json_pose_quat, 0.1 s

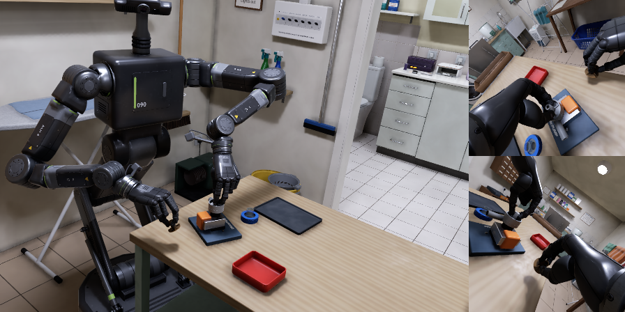R 458 -166 878, 46 27 -85, 74 42 53, 6, tips 15 35 124, 24 56 125, 6 57 126, -10 43 56, -22 42 51. L 472 -7 913, -2 -8 -100, -93 37 -1, 7, tips 15 -34 124, 24 -57 125, 6 -56 125, -10 -43 56, -22 -41 51. Base. Camera 1329 -766 1541, -67 63 -39, 66 75 9
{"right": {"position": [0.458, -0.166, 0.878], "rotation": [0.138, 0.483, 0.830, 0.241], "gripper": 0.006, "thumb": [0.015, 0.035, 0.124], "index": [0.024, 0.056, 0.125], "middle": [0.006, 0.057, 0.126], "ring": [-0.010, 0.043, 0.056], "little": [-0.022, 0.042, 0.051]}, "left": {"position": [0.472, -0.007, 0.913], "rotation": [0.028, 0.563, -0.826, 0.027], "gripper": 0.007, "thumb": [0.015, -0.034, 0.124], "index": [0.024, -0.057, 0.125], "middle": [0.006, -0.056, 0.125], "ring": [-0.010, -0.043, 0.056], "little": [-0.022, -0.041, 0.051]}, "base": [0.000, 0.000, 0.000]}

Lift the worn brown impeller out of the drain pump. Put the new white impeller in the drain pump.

{"right": {"position": [0.458, -0.166, 0.879], "rotation": [0.138, 0.483, 0.831, 0.240], "gripper": 0.000, "thumb": [0.015, 0.042, 0.122], "index": [0.023, 0.051, 0.123], "middle": [0.006, 0.054, 0.125], "ring": [-0.010, 0.042, 0.056]}, "left": {"position": [0.472, -0.007, 0.916], "rotation": [0.027, 0.563, -0.826, 0.026], "gripper": 0.010, "thumb": [0.015, -0.032, 0.124], "index": [0.023, -0.059, 0.125], "middle": [0.007, -0.058, 0.125], "little": [-0.021, -0.041, 0.051]}}
